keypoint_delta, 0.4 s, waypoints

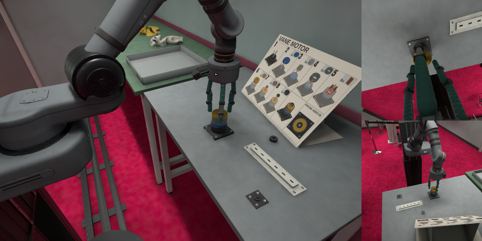R 124 444 636, 0 100 0, 81 0 -59, 67. Base. Camera 535, -3 60 80, 100 5 0

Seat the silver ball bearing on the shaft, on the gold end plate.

R500500499514500490485500511 B500500500
